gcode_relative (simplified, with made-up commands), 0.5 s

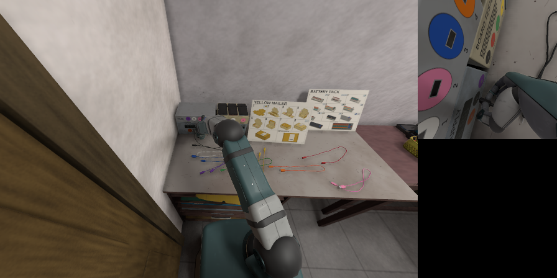R 738 311 35, 57 69 -45, 3 -56 -83, 1, tips 19 34 106, 19 56 108, 6 45 63. Base. Camera 19 176 757, 68 3 -74, 4 -100 0

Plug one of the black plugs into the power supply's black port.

G91 G1 X-11.7 Y-0.5 Z0.0 A0.0 B0.0 C0.5 S0.0
